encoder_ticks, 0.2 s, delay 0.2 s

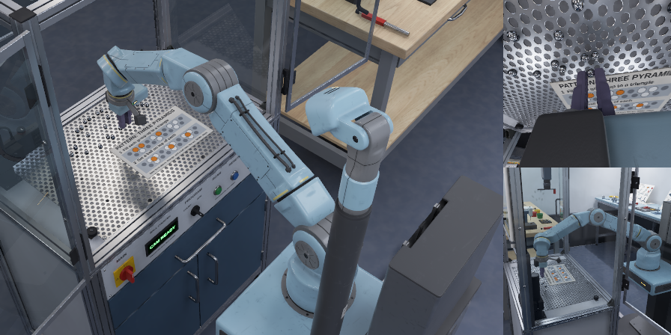R joints 10 60 11 58 -30 71 -19, 741 -63 835, 5 0 -100, 0 -100 0, 11. Torso joints 459. Base. Camera -320 782 2100, 41 -54 -73, -78 -63 3
2161,2731,2169,2706,1706,2856,1828,11,459,0,0,2048

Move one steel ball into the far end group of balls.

2162,2743,2169,2717,1712,2827,1839,8,459,0,0,2048
